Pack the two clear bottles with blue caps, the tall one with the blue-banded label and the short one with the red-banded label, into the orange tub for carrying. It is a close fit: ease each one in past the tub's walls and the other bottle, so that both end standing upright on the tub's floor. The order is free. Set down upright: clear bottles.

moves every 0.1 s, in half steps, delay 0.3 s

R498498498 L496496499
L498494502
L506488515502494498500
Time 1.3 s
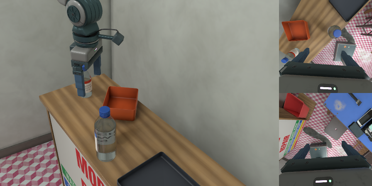C536 R490614201500600500478500402110e408593219 L471604402500600500478500402110e409489433

L521478540503486496500
L538462574505474491500
L548448611505462489500
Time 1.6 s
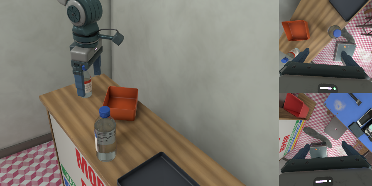C536 R490614201500600500478500402110e408593219 L471603402500600500478500402110e409489433

L551436647505448489500
R496496501 L542428676505436489500
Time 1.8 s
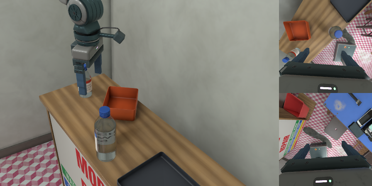C536 R490614201500600500478500402110e408593219 L472603404501600501481501402110e408490433

L525428700501426492500
L501438714498416496500
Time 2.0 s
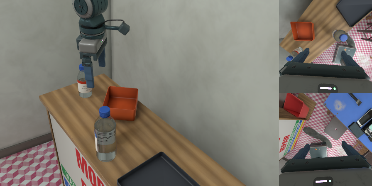C536 R490615201500600500478500402110e408593219 L475600409502600502486502401110e404492437

L471456715490410501500
L441482705483406508500
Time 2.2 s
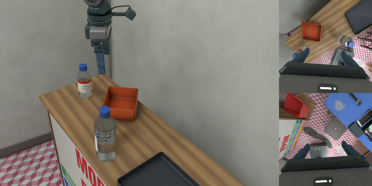C536 R490614201500600500478500402110e408593219 L481594424505600504505503400110e399496441

L416510684473406513500
L398540652466408520500e464630521
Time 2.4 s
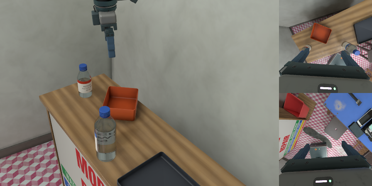C536 R490614201500600500478500402110e408593219 L483589441507600504526502404110e393503446

L389562613461414525500e479636511
L390580572457424530500
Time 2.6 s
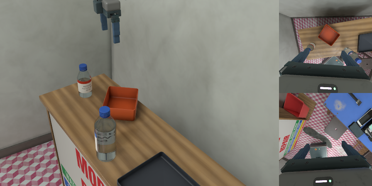C536 R490614201500600500478500402110e408593219 L480586457505600502550499413110e388512450

L398586535455434530500
L412586505455446530500
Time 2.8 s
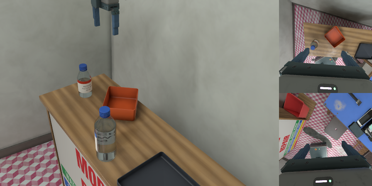C536 R490614201500600500478500402110e408593219 L473588471501600493570494429110e385522452

L428576487459458527500
L445562479467468522500
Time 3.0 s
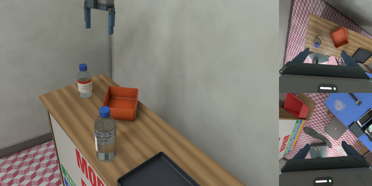C536 R490614201500600500478500402110e408593219 L465594479497598481585492447110e384533452

L461544477476480517500
L476524483485488512500
